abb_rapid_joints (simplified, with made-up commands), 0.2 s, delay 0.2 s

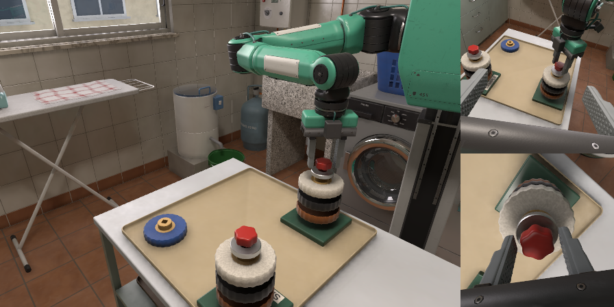R joints 77 50 -80 116 -98 93 -149, 513 -215 180, 0 1 -100, -57 82 1, 49. L joints 58 39 -38 104 110 -66 141, 592 79 392, 5 -93 -36, -100 -4 -4, 110. Torso joints 711. Base. Camera 1185 -3 533, -73 -52 -44, -58 82 -1
T_ROB_R: MoveAbsJ [76.9,49.9,-80.4,116.2,-97.8,92.9,-149.5], v10, fine, tool0;
T_ROB_R: g_MoveTo 49.0;
T_ROB_L: MoveAbsJ [57.8,38.9,-38.4,103.6,110.2,-65.6,141.4], v10, fine, tool0;
T_ROB_L: g_MoveTo 110.0;
Set_torso [710.6];
Set_base [0.0,0.0,0.0];

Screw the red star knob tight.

T_ROB_R: MoveAbsJ [77.0,49.9,-80.5,116.3,-98.1,93.1,-149.6], v10, fine, tool0;
T_ROB_R: g_MoveTo 0.0;
Set_base [0.1,0.1,0.0];
